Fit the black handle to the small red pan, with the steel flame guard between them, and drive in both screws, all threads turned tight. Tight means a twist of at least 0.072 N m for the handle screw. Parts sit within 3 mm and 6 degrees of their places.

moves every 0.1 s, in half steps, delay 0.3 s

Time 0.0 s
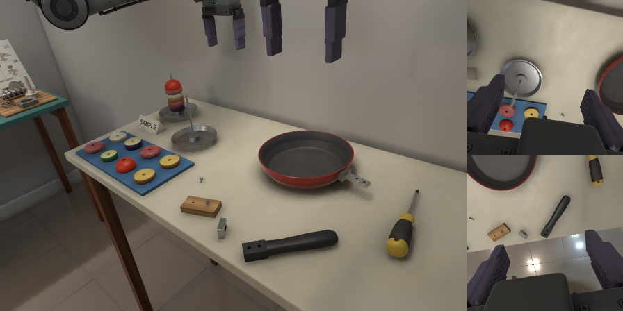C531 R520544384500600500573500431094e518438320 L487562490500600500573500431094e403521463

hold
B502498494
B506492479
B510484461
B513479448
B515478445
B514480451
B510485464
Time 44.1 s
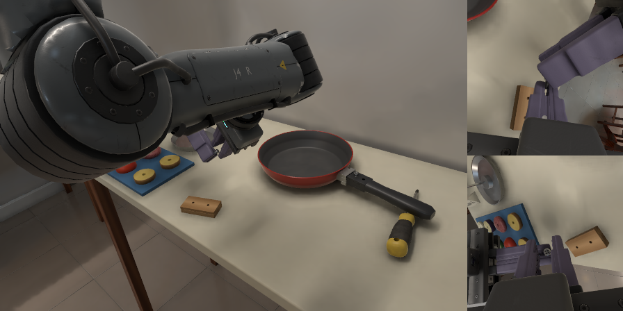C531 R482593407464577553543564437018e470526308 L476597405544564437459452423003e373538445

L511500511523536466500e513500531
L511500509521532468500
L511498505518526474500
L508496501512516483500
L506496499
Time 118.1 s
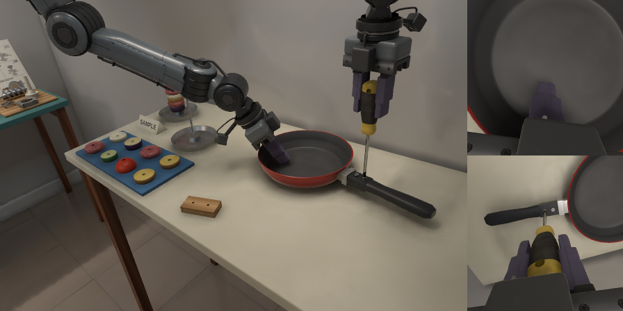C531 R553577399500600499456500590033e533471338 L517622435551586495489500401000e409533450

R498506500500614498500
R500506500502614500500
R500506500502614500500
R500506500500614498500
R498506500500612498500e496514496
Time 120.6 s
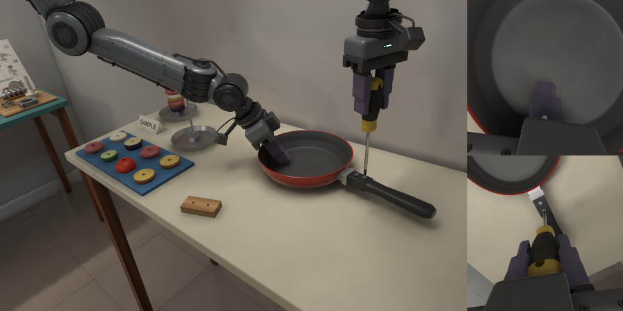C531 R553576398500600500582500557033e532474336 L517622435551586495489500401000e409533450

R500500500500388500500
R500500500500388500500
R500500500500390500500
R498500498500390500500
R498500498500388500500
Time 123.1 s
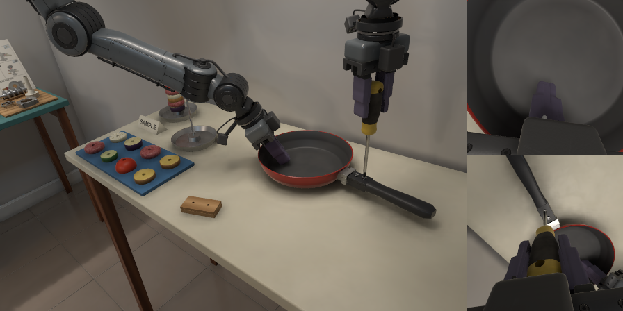C531 R553577399500600499401500483033e534464343 L517622435551586495489500401000e409533450

R498506500500614498500
R498506500502614498500
R498506498502614498500
R498506500502614500500
R500506500502614500500e495518490
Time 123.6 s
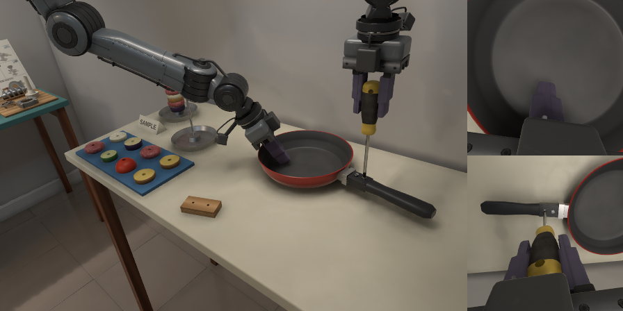C531 R553577399500600499437500578033e533469339 L517622435551586495489500401000e409533450

R500506500502614500500
R498506500500612498500
R498506500500612498500
R500506500502614498500
R500506500502614500500
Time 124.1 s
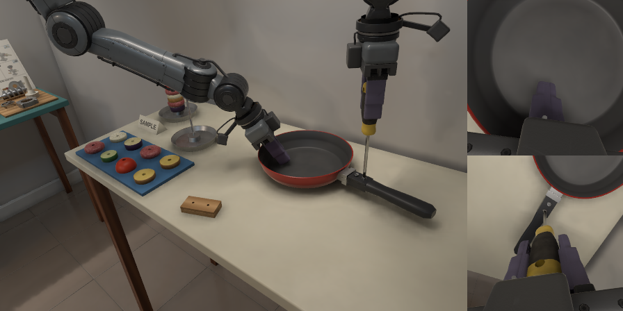C531 R553577398500600500537500593033e532475337 L517622435551586495489500401000e409533450

R500506500502614498500e495516494
R500506500502614498500
R500506500502614498500
R500506500500612498500
R500506500500610498500
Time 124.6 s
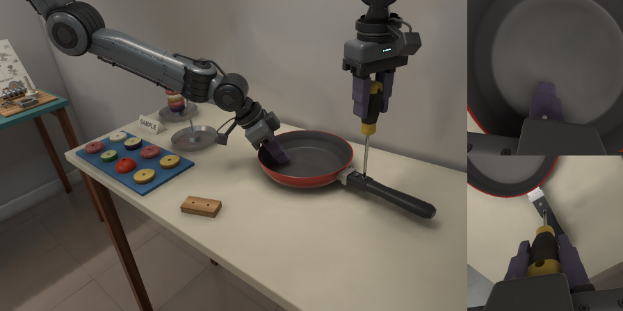C531 R553577399500600500599500513033e530480336 L517622435551586495489500401000e409533450

R500506498502594498500
R500504498502572498500
R500500498502542500500e502494496
R500494500500512500500
R500490500500476500500e508478501
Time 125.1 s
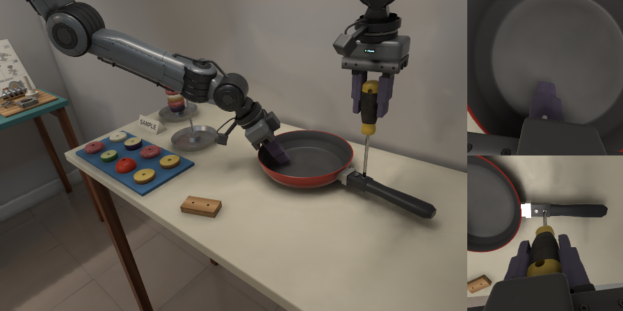C531 R553577399500600500568500427033e528484335 L517622435551586495489500401000e409533450

R498492500500444500500e508478499
R500496498500416500500e506482499
R498500498500398500500
R498500498500390500500
R500498500500390500500
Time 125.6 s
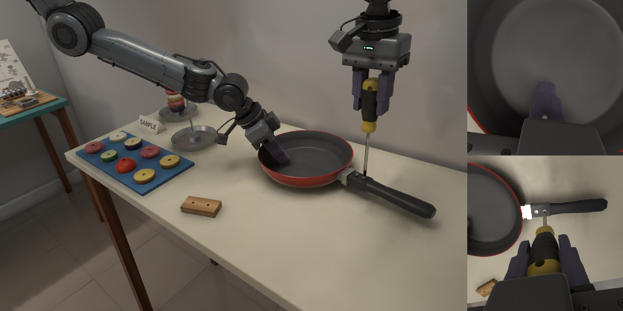C531 R553576399500600500580500440033e530480335 L517622435551586495489500401000e409533450

R500500500500390500500e507478505
R498500500500388500500
R498500500500388500500
R498500498500390500500
R500500498500390500500
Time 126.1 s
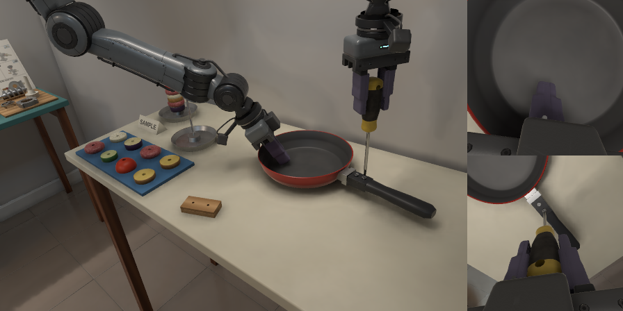C531 R553576399500600500592500539033e532475336 L517622435551586495489500401000e409533450

R500500498500388500500
R500500500500388500500
R498500500500388500500
R498500500500390500500
R500500500500390500500
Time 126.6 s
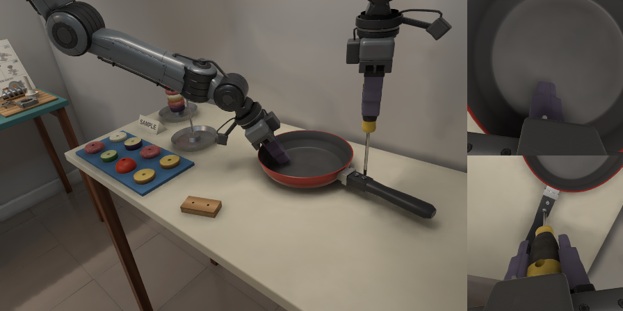C531 R553576398500600500511500599033e533471337 L517622435551586495489500401000e409533450

R500500500500388500500
R500500500500388500500e505472514
R500500498500388500500
R500498498500390500500
R498500498500390502500
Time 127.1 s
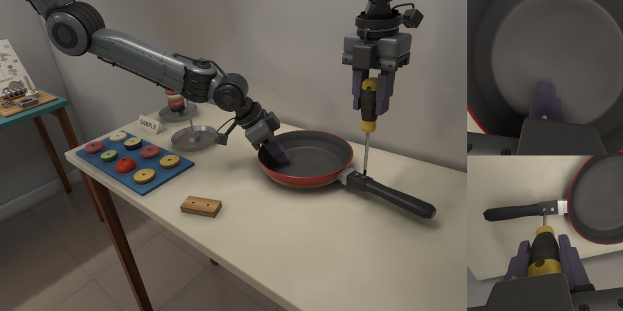C531 R553576398500600500419500558033e534465340 L517622435551586495489500401000e409533450

R500500500500392502500
R500502500500408500500
R500504500500428500500
R500506500500460500500
R500508500500488500500
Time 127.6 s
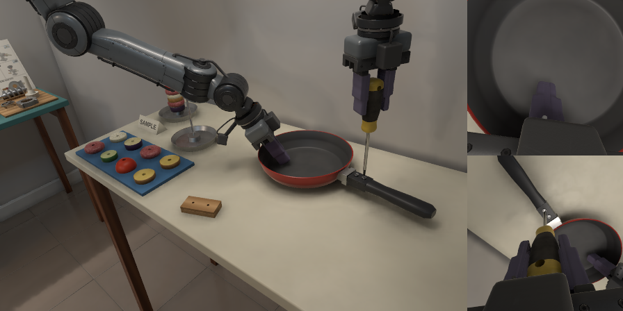C531 R553576398499600500408499460033e535460344 L517622435551586495489500401000e409533450

R498510498
R498508500
R498506500
hold
hold
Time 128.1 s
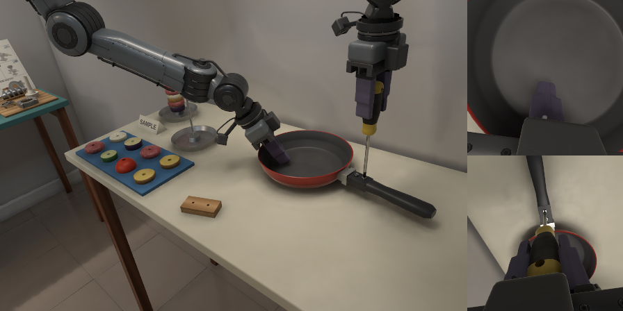C531 R553577398499600500421499438033e535460345 L517622435551586495489500401000e409533450

R498506498500528498500
R498506498500560498500
R498506498502586500500
R498506498502604500500e499520488
R498506500500612500500
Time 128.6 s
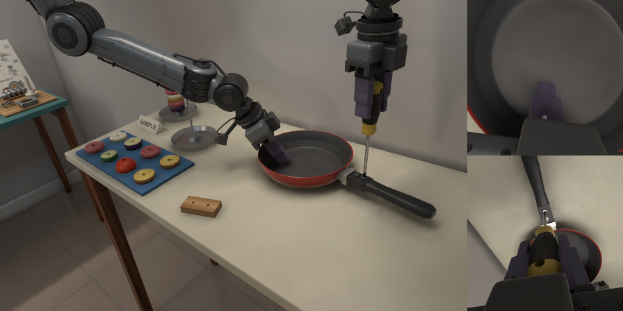C531 R553577398500600499410499456033e535461344 L517622435551586495489500401000e409533450

R498506500500612498500
R498506498502612498500
R498506498502614500500
R500506500502614500500
R498506500500612498500
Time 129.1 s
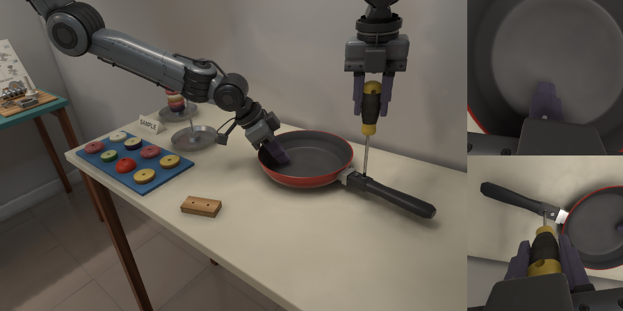C531 R553577398500600500415500553033e534467341 L517622435551586495489500401000e409533450

R498506500500614498500
R498506500502614498500e495518488
R500506498502612500500
R500506500502612500500
R500506500502614498500
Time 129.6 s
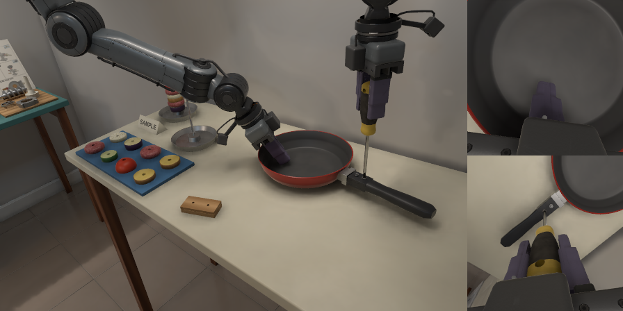C531 R553577399500600500506500600033e532473338 L517622435551586495489500401000e409533450

R498506500500614498500
R500506500502614498500
R500506500502614498500e493518493
R500506500502614500500
R500506500500612500500
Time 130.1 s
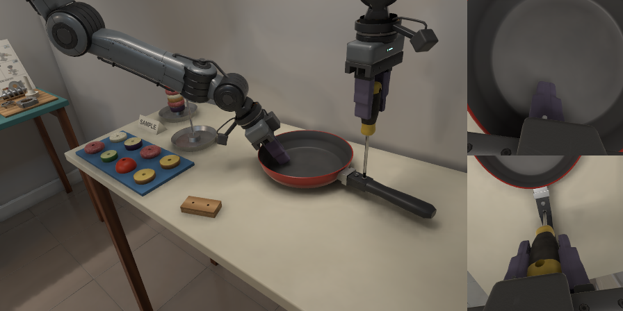C531 R553577399500600500590500544033e531478336 L517622435551586495489500401000e409533450

R500506500500612498500
R500506498502610498500e493516495
R500506498502596498500
R500504498502574500500
R500500500500542500500
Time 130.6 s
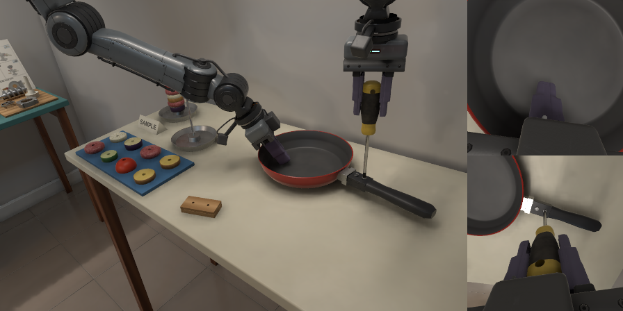C531 R553577399500600500583500444033e529483335 L517622435551586495489500401000e409533450

R500494500500510500500e506486497
R498490500500476498500e510474499
R500490500500444500500e508476499
R498496500500416502500e506482501
R500498498500398500500
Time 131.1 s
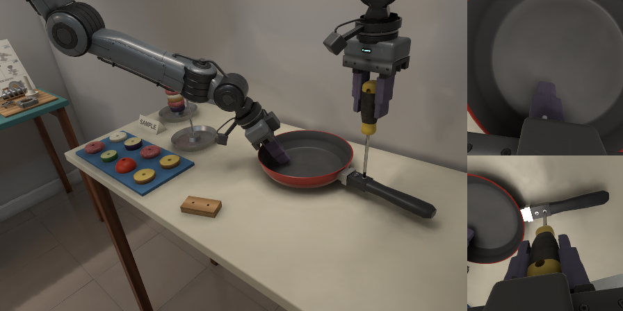C531 R553576399501600500566499425033e529481335 L517622435551586495489500401000e409533450

R498500498500392500500
R498502498500390500500
R498500500500388500500e507480505
R500500500500388500500
R500500500500390500500
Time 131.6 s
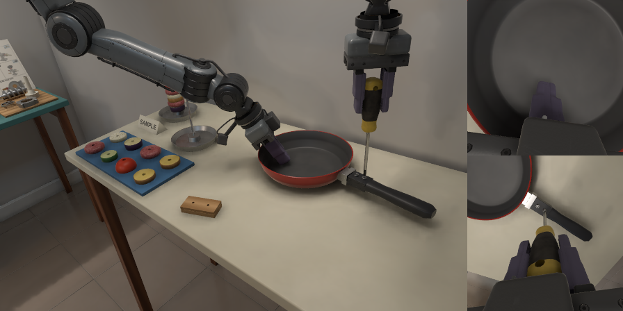C531 R553576399500600500600500508033e531477335 L517622435551586495489500401000e409533450

R498500498500390500500
R498500498500388500500
R498500498500388500500
R500500500500390500500
R500500500500390500500
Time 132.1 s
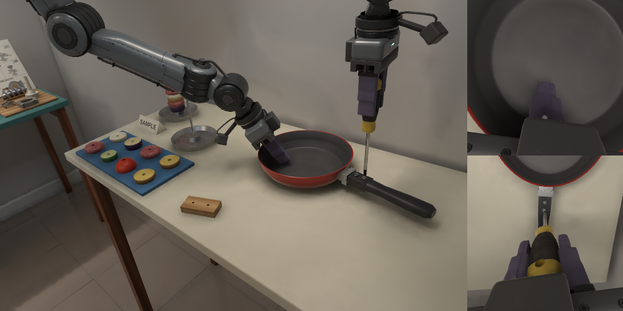C531 R553576398500600500541500591033e532472337 L517622435551586495489500401000e409533450

R500500500500388500500
R500500500500388500500e505476512
R500500498500388500500
R500500498500388500500
R498500500500390502500
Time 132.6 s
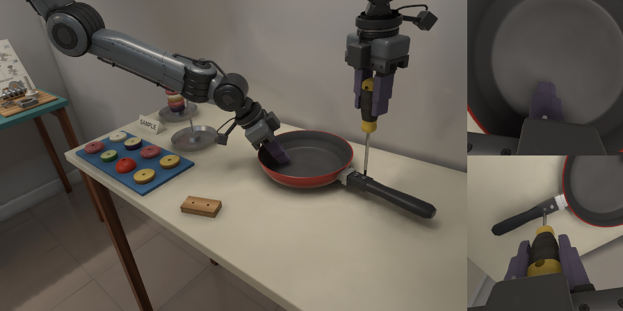C531 R553576398500600500441500581033e534467339 L517622435551586495489500401000e409533450

R498500500500390500500
R500500500500388500500e503474516
R500500500500392500500
R500500500500408500500
R498504498500430500500
